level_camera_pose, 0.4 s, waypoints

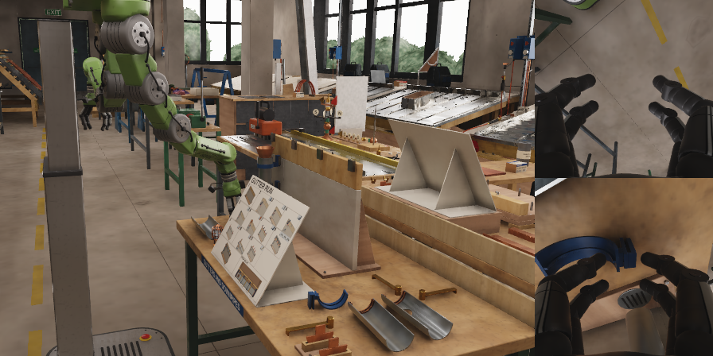R -108 599 1964, 20 97 14, -5 -13 99, 39, tips 19 -28 147, 18 28 147, -18 28 146, -18 -28 147. L -745 301 2261, 0 100 0, -97 0 22, 66, tips 19 41 146, 18 -41 146, -18 -40 147, -18 41 147. Base. Camera 647, 0 22 97, 100 -2 0
R473650741520597514495487599039t500500500i500500500m500500500r500500500 L314575815500600500403500522066t500500500i500500500m500500500r500500500 B500500500

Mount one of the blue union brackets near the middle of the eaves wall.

R473650741520597514495487599031t500506500i500494500m500495500r500506500 L313575815500600500403500523065i500499500
